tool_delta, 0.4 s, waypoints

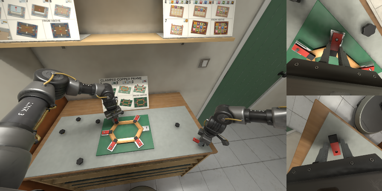R 391 665 291, 0 100 -1, -60 -1 -80, 36. L -214 634 441, 0 100 0, 80 0 60, 23. Base. Camera 691, 0 65 76, 100 0 0

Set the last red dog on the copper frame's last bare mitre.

R500500504 L500500510500500500477 B500500500
